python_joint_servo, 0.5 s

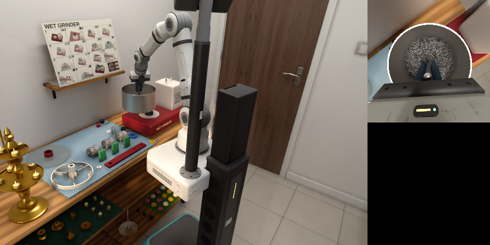R joints 6 17 112 -7 33 18, 588 -67 1044, 29 -10 -95, -31 -95 0, 14. Torso joints 522. Base. Camera -656 809 1611, 62 -64 -46, -69 -72 6
arm.servo_j([0.097, 0.299, 1.962, -0.126, 0.575, 0.315])
arm.gripper.move(0.014)
torso.move(0.522)
base.move(0.000, 0.000, 0.000)

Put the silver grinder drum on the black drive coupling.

arm.servo_j([0.226, 0.306, 1.960, -0.058, 0.559, 0.139])
arm.gripper.move(0.000)
